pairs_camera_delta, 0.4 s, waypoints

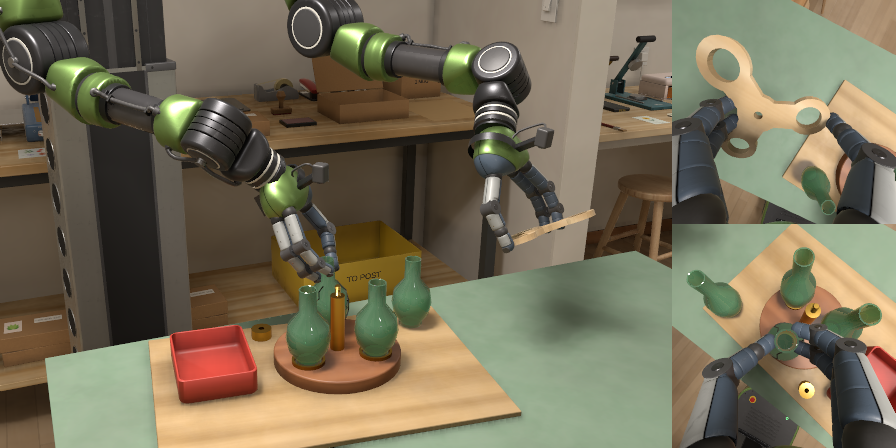R -15 57 1079, 49 87 2, -45 27 -85, 16, tips 0 -16 145, 12 16 146, -12 17 146. L 269 10 1075, 34 94 -3, -72 25 -65, 94, tips 0 54 145, 12 -57 147, -12 -57 146. Base. Camera 561, 1 -94 -35

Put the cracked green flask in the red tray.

R: position x=+0 y=-31 z=-11 grip=-15 thumb thumb_x=+0 thumb_y=+6 thumb_z=-2 index index_x=+0 index_y=-6 index_z=-2 middle middle_x=+0 middle_y=-6 middle_z=-2 | L: position x=+0 y=+0 z=+0 grip=-15 thumb thumb_x=+0 thumb_y=-47 thumb_z=-9 index index_x=+0 index_y=+40 index_z=-4 middle middle_x=+0 middle_y=+41 middle_z=-5 | base forward=+0 left=+0 turn_left=+0.0
